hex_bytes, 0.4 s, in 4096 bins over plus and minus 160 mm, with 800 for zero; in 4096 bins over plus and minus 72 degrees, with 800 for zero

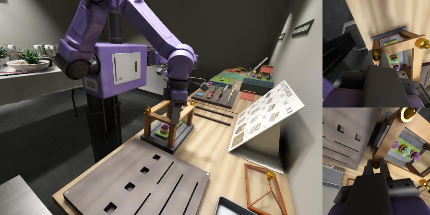R 66 266 465, 0 100 0, -10 0 100, 22. L 68 264 698, 0 100 0, 50 0 -87, 23. Base. Camera 392, 3 43 90, 100 -7 0

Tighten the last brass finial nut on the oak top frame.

80180D8008017F575DA268008008007FF801757A2C800800800
